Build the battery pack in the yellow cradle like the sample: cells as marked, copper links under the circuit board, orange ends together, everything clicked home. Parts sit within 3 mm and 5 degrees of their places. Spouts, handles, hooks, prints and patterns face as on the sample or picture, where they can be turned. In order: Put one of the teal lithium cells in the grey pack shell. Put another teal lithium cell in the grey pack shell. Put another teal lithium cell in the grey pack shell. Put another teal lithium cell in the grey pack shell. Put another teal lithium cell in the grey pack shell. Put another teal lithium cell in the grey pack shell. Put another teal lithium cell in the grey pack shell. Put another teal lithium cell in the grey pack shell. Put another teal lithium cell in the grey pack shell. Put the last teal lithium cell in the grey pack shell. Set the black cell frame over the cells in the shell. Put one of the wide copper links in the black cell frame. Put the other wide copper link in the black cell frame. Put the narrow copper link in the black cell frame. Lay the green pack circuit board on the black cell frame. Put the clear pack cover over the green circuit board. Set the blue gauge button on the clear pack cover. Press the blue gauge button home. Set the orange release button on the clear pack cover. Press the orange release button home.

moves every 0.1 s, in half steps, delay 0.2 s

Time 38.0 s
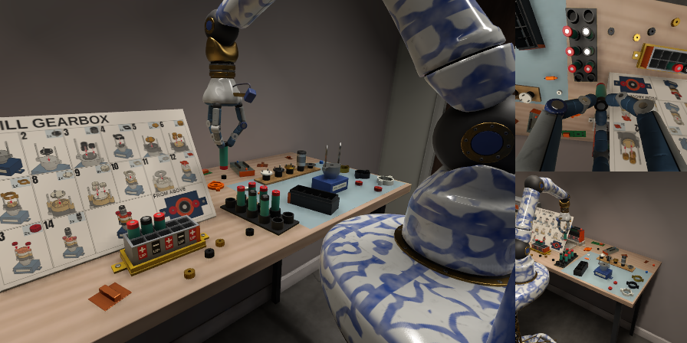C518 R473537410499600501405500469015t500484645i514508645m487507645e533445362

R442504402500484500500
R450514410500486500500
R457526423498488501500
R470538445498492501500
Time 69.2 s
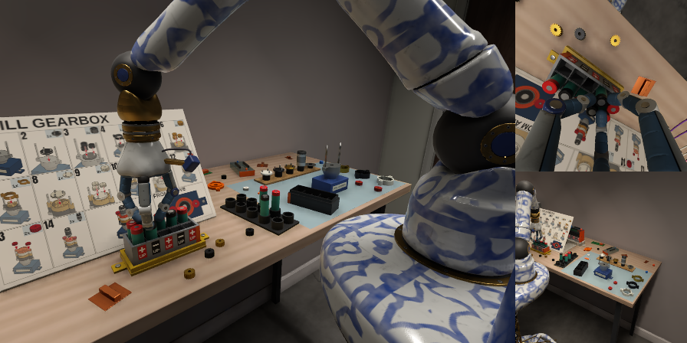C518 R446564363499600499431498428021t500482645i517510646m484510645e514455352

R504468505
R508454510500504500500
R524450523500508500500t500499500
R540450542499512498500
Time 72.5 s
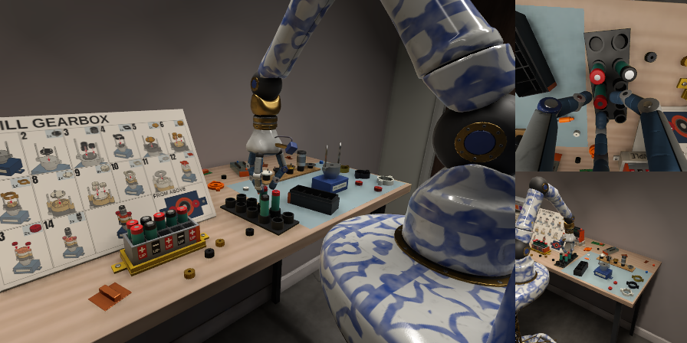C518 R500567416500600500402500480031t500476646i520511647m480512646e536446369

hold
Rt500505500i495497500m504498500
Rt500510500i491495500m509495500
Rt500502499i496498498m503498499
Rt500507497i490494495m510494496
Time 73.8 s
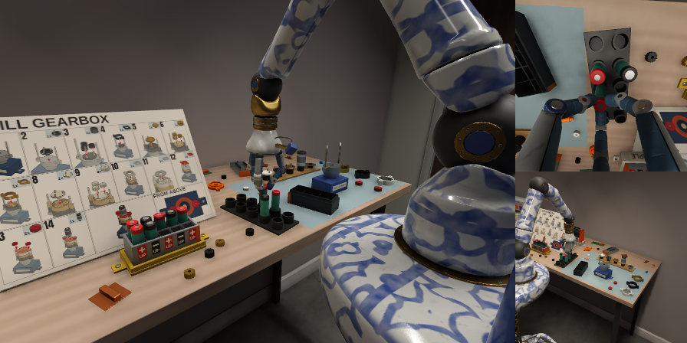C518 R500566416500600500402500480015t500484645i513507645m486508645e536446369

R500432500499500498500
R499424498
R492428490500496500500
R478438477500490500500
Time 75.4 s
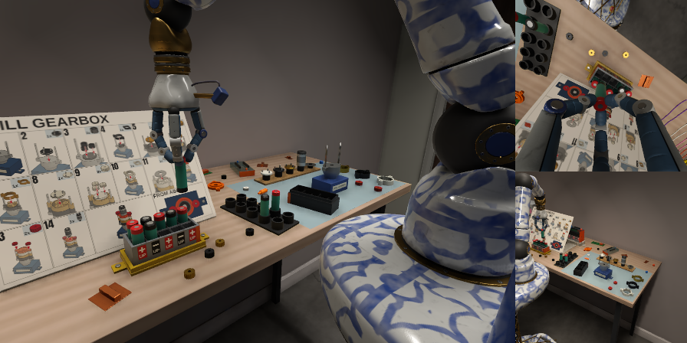C518 R456538372500600500426500433015t500484645i513507645m486508645e530443351

R486536486498494501500
R496524495
R502512499
hold
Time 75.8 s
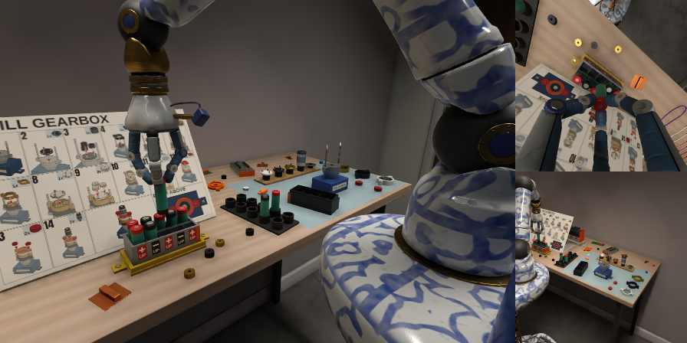C518 R450546366500600500431500428015t500484645i513507645m486508645e523448351

hold
hold
R500506500503500501500
R500514500503500503500
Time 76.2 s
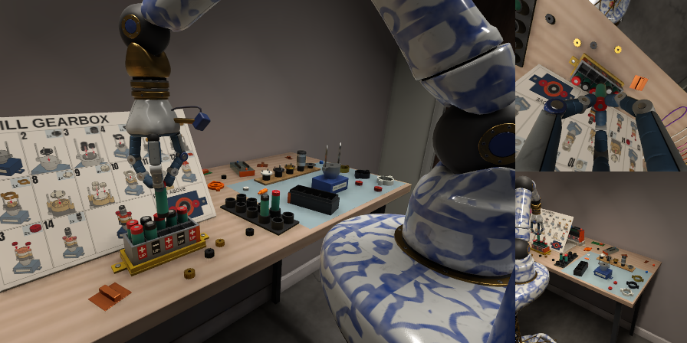C518 R450547366500600499431500428015t500484645i513507645m486508645e523448351

R500528500
R501542502
R501550502
R500548500
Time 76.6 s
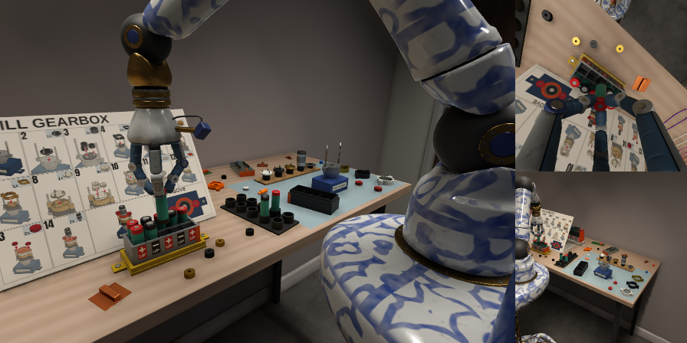C518 R450552366499600501431500428015t500484645i513507645m486508645e522449351

R500542500
R500532500
R500522500
R500512500
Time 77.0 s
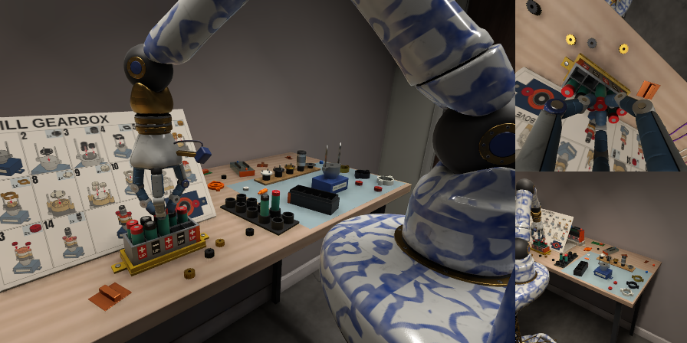C518 R450562367499600501431500428015t500484645i513507645m486508646e518452353

hold
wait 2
Rt500507497i491495496m510494495
Rt500500499i499500500m501500500
Rt500499500i501500500m499500500
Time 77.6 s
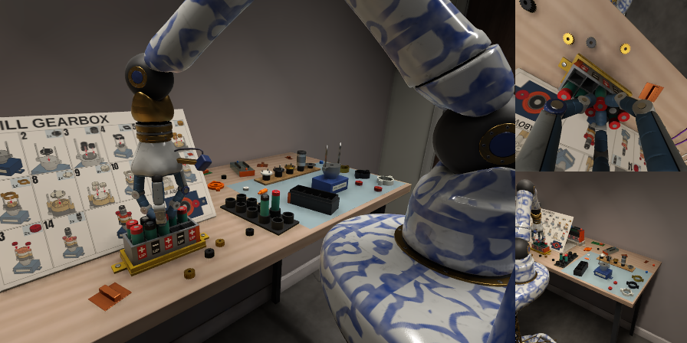C518 R450565366499600501431500428015t500484645i513507645m486508646e516453353

Rt500499500i501501500m499501500
Rt500498500i501501499m499501499
Ri502501499m498501499
R500498500t500498500i502501500m498501500
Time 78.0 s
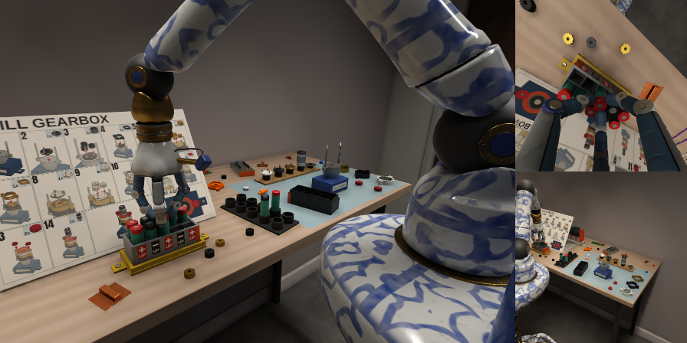C518 R450565367499600501431500428019t500482646i515508646m484509646e516453353

R500492500t500497501i505503501m496502501
R502484499t500497501m496502501
R505468502500502500500
R509452507500508500500t500498500
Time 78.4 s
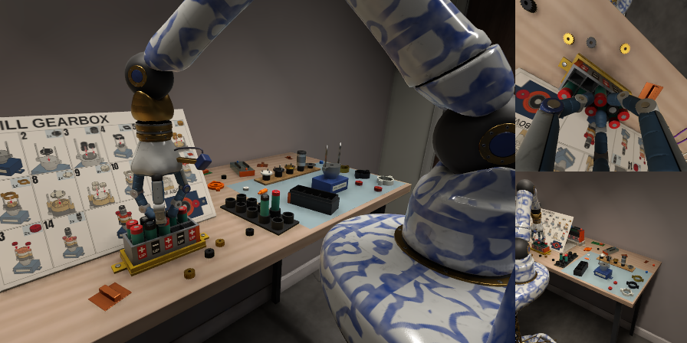C518 R450564366499600501431500428024t500479646i517510646m483510646e517453353

R524448516500516500500i501501500m499501500
R544452530500524500500
R565460545499532498500
R585468557499542498500
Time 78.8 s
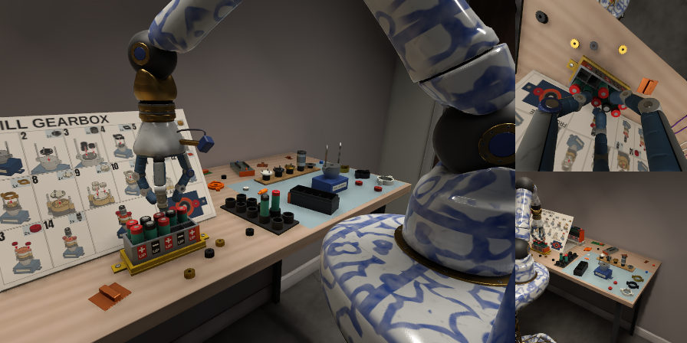C518 R453555368499600501426500432030t500476647i520512646m480511646e522449352

R596476563499552498500
R599482566499556498500
R598492569499556498500
R596500569499554498500
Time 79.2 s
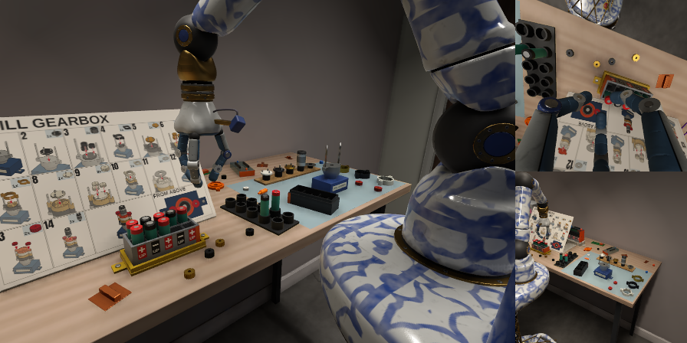C518 R470548379499600501409499458031t500476646i520512646m479512646e535441352

R590508564499548498500
R577520558499540498500
R556532544499530498500
R537540528499520498500
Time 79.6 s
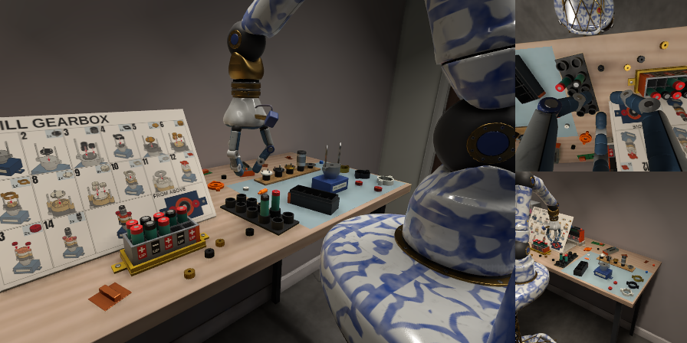C518 R491547394499600500400499497031t500476646i520512646m479512646e545438352

R519538516500512500500e480508510
R507528506
R500516500502502499500
hold
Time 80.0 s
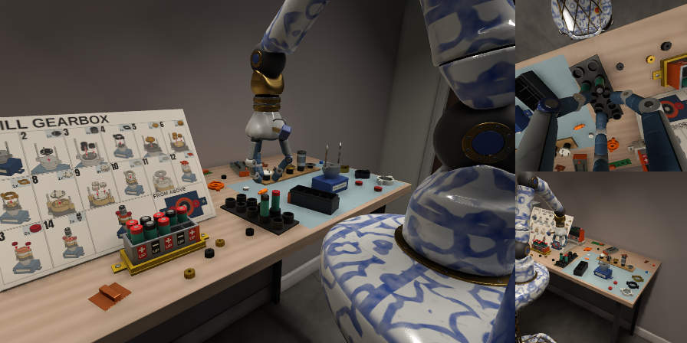C518 R500555401500600499401500514031t500476646i520512646m479512646e543439356

hold
R500500500
R500506500
R501514502
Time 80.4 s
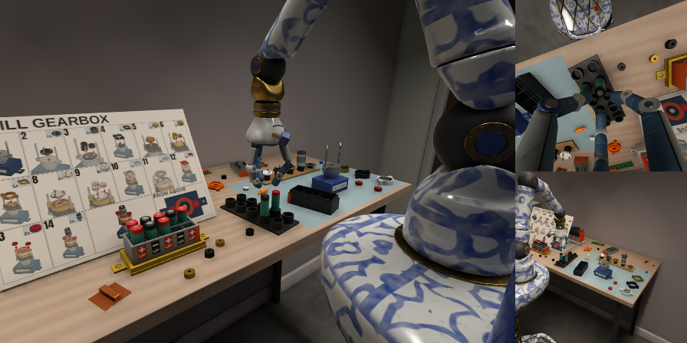C518 R500557401500600500401500515031t500476646i520512646m479512646e542439356

R501524502
R500530500
R500532500
R500528500
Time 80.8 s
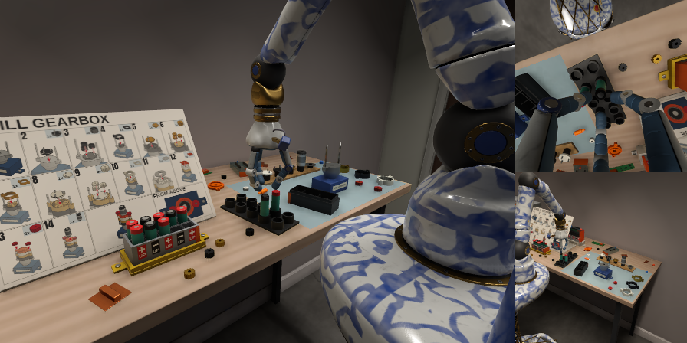C518 R501560401500600500401500515031t500476646i520512646m479512646e540440357

R502518499
R500510500
hold
R500502500
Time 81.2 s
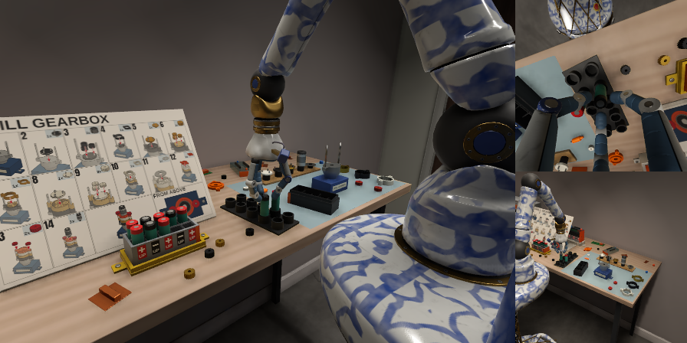C518 R501566401500600500401500515031t500476646i520512646m479512646e537442360

hold
hold
Rt500502500i499499500m502499500
Rt500508500i494496500m507496500
Rt500505500i497498500m503498500
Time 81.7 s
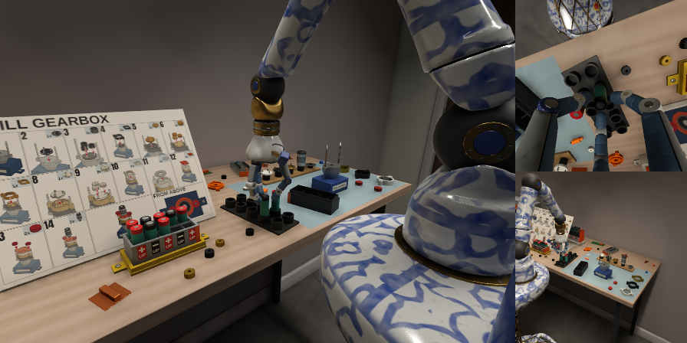C518 R501567401500600500401500515031t500476646i520512646m479512646e537443360

Rt500505498i494496497m506496497
Rt500502500i499499500m502499500
Rt500504501i498499501m503498501
Rt500502499i497499499m503499499
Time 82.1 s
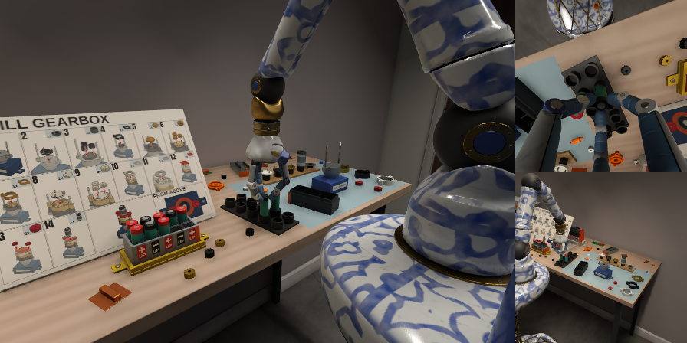C518 R501567401500600500401500515019t500483646i515509645m485509645e537443360

Rt500508496i489494494m511494494
Rt500513492i482490489m518490488
hold
hold
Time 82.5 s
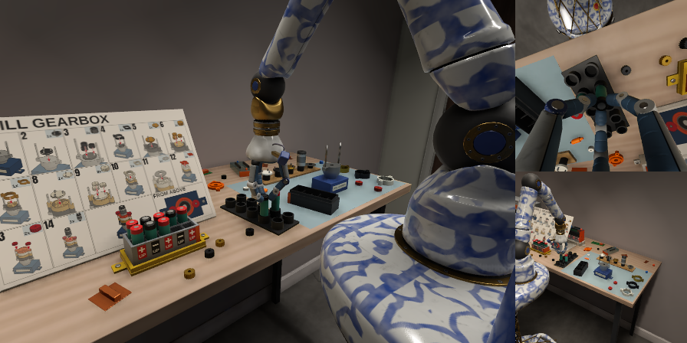C518 R501567401500600500401500515016t500484646i514508645m486508646e537443360

hold
R500488500
R502476499
R502462499
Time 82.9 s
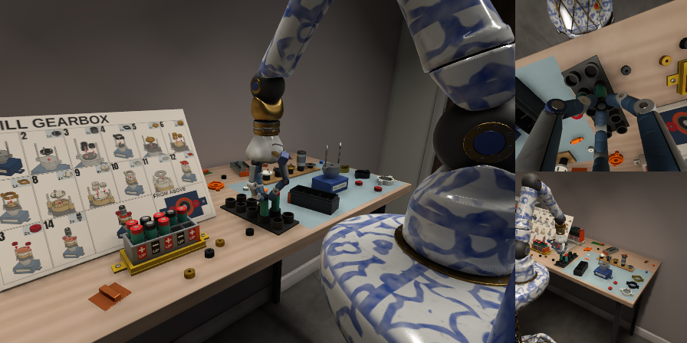C518 R501567401500600500401500515015t500485645i514508645m487508645e537443360

R500448500
R500432500
R499426498
R491430493500508500500
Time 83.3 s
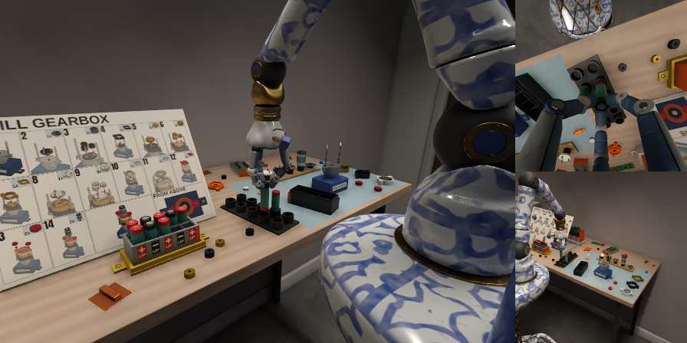C518 R501557401500600500401500515015t500485645i514508645m487508645e541440357

R476438484500516500500
R454452465499526498500
R433462449499536498500
R414472439498546501500
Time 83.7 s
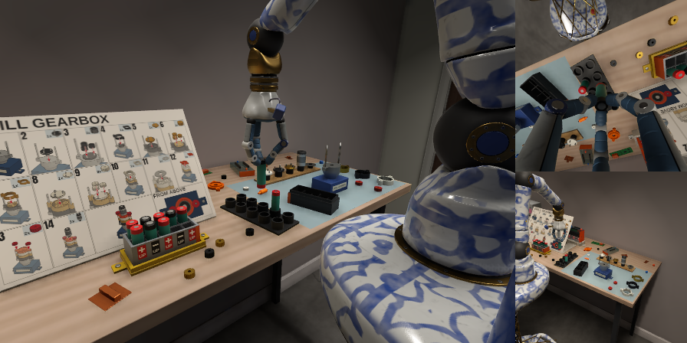C518 R497542398500600501403500523015t500485645i514508645m487508645e548436351

R403480435499554503500
R398490433498558501500
R399500435500556500500
R407512440501548502500
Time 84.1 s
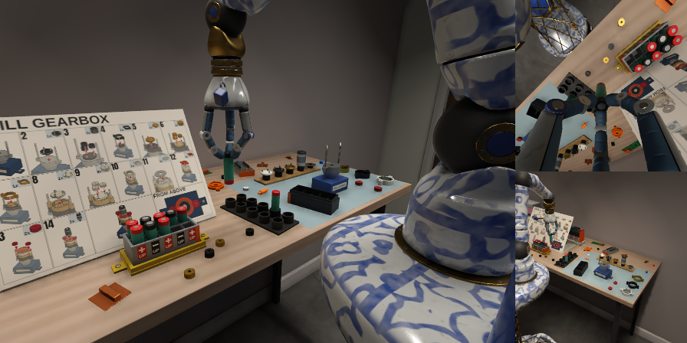C518 R477537385500600500417500556015t500485645i514508645m487508645e543438348

R424520448499540503500
R445532464499530503500
R465540477499518503500e463520489
R483534490499510503500
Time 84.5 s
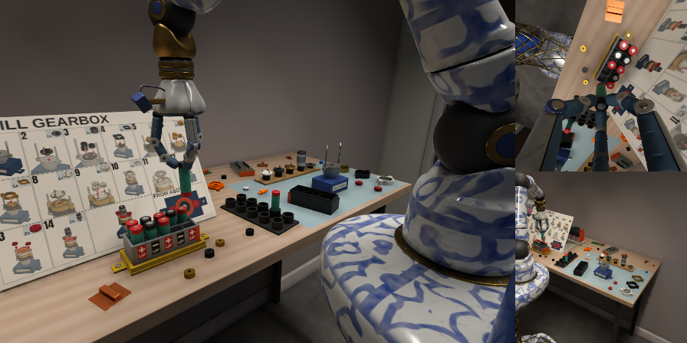C518 R459540373501600500441501581015t500485645i514508645m487508645e529443346

R497524497
R501512502500502500500
hold
hold
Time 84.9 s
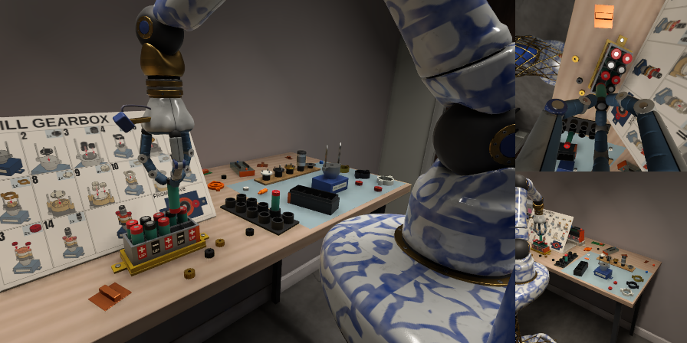C518 R455547371500600500447501585015t500485645i514508645m487508645e523446345

hold
R502506499501500502500
R502516499501500504500
R500530500t500511494i483491489
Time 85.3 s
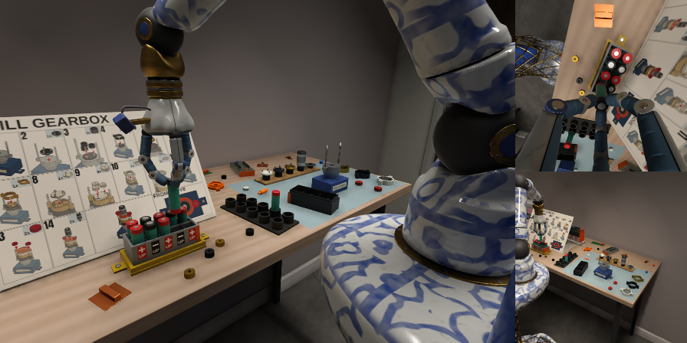C518 R455547371500600500447500585015t500485645i514508645m487508645e523447345

R500542500501500502500
R500548500
R500548500
R500540500
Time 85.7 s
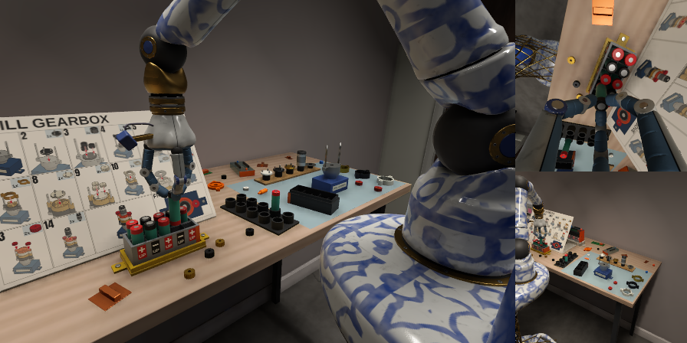C518 R455555371499600501447499585015t500485645i514508645m486507645e521448345

R500530500
R502520499
R500512500
R500506500
